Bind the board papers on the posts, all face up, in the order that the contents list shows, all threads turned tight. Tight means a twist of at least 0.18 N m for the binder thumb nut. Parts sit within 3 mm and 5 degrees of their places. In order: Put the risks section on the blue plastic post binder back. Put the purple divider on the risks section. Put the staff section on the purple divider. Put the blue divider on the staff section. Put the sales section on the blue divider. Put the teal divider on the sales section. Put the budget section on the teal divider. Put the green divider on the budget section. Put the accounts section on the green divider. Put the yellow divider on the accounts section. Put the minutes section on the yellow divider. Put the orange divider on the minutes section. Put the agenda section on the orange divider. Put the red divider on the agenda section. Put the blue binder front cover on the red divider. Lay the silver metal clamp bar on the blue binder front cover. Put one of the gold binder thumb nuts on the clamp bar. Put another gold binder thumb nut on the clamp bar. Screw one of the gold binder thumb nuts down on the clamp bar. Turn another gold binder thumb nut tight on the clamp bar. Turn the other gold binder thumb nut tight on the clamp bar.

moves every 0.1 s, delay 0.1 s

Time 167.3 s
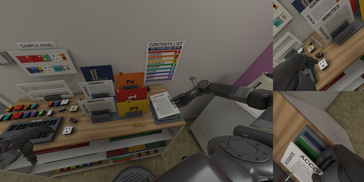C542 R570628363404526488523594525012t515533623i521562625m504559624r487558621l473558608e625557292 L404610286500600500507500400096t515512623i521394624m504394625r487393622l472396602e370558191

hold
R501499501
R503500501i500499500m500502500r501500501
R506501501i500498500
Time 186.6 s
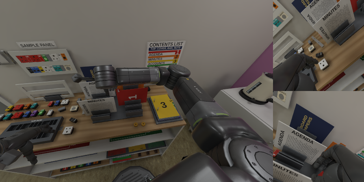C542 R461589347487598515488484598014t515532624i521561626m504561625r488561622l473563609e545558338 L405610285500600500507500400096t515512623i521394624m504394625r487393622l472396602e371559191

R462508492511490493500e462495491
R477510495507494496500
R490510498
R498507499501499500500
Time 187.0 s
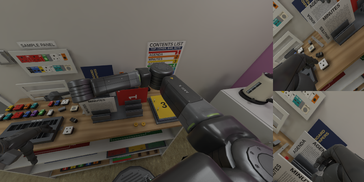C542 R444592344495595530472470591014t515532624i521561626m504561625r488561622l473563609e529556335 L405610286500600500507500400096t515512623i521394624m504394625r487393622l472396602e371559191

hold
hold
hold
hold
hold
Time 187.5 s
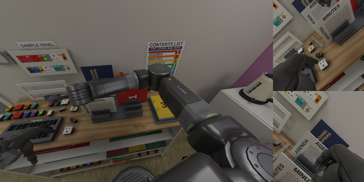C542 R443594344495595531471469591014t515532624i521561626m504561625r488561622l473563609e528557334 L405610286500600500507500400096t515512623i521394624m504394625r487393622l472396602e371559191

R503499500
R504499500
hold
hold
hold
